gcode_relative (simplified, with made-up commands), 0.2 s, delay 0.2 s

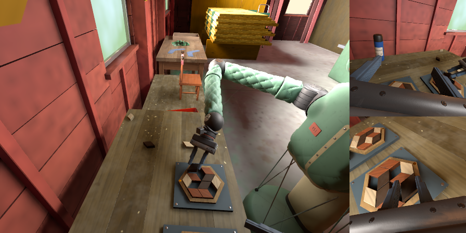R 742 90 64, 44 65 -62, 83 -56 0, 34. L 699 444 239, 85 -51 -11, -52 -84 -12, 110. Base. Camera 857 552 657, -4 -81 -59, -100 3 3

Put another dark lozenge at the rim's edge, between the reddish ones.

T1 G91 G1 X0.0 Y1.6 Z-2.4 A0.0 B0.0 C0.0 S29.5
